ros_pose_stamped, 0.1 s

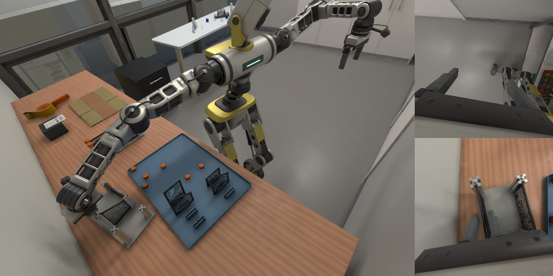R 108 -812 920, -43 -18 -88, -38 93 0, 22. L 300 431 1069, 0 0 -100, 0 -100 0, 110. Base. Camera 676 -583 1551, -63 34 -70, 58 80 -13
right_pose: {position: {x: 0.1075, y: -0.8123, z: 0.9196}, orientation: {x: 0.187, y: -0.952, z: 0.048, w: 0.237}}
right_gripper: {position: 0.0224}
left_pose: {position: {x: 0.3001, y: 0.4310, z: 1.0691}, orientation: {x: -1.000, y: -0.001, z: 0.000, w: 0.000}}
left_gripper: {position: 0.1100}
base: {forward: 0.0000, left: 0.0000, turn_left: 0.000}

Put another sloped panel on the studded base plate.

right_pose: {position: {x: 0.1070, y: -0.8132, z: 0.9366}, orientation: {x: 0.187, y: -0.952, z: 0.048, w: 0.237}}
left_pose: {position: {x: 0.3002, y: 0.4308, z: 1.0691}, orientation: {x: -1.000, y: -0.001, z: 0.000, w: 0.000}}
